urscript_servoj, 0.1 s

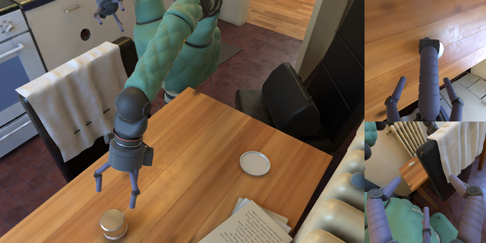R joints 33 -15 29 148 77 60 5, 288 -74 223, 43 86 -26, 90 -42 9, 102. L joints 18 57 -4 54 -20 44 90, 766 442 104, 40 8 -91, 89 19 41, 102. Torso joints 125. Camera 978 813 757, -55 -44 -71, -62 78 -1
servoj([0.5756, -0.2613, 0.5065, 2.5770, 1.3403, 1.0470, 0.0952]) # right
rq_move(0) # right
servoj([0.3216, 0.9903, -0.0751, 0.9465, -0.3537, 0.7678, 1.5705]) # left
rq_move(0) # left
set_torso([0.125])

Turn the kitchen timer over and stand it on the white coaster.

servoj([0.5746, -0.2607, 0.5066, 2.5763, 1.3412, 1.0465, 0.0955]) # right
servoj([0.3297, 1.0626, -0.0849, 0.8714, -0.3440, 0.7773, 1.5538]) # left
